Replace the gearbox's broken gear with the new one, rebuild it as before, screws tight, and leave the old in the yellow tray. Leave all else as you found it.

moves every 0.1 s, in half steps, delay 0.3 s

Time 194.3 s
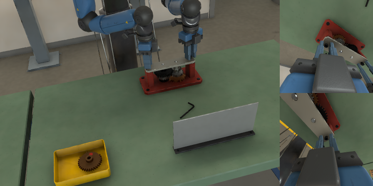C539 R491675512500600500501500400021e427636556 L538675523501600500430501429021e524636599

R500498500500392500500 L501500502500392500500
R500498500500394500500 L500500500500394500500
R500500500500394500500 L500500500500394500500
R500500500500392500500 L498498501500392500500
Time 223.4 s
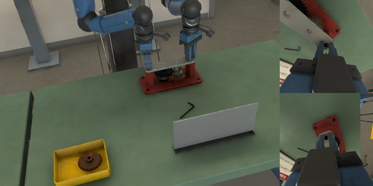C539 R491674512501600500500500600023e427636556 L538676523500600500572500570021e524636599

R556504436501468502500
R563510425500466500500
R563514425499464498500
R563514425499464498500
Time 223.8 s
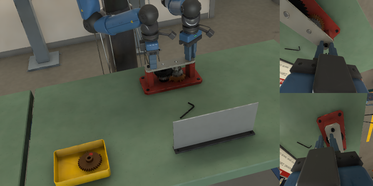C539 R499672503500600501483499599023e438636548 L538676523500600500572500570021e524636599

R563514425497464500500
R564516427497464500500
R564522427500464500500
R559534431500466500500
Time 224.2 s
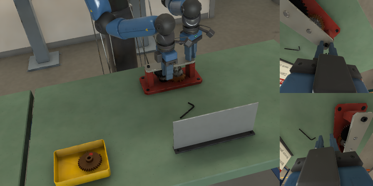C539 R514676486500600500457500590023e453631535 L538676523500600500572500570021e524636599

R555548437499470498500
R540562454499478498500
R526568471499486498500
R513558487499492498500
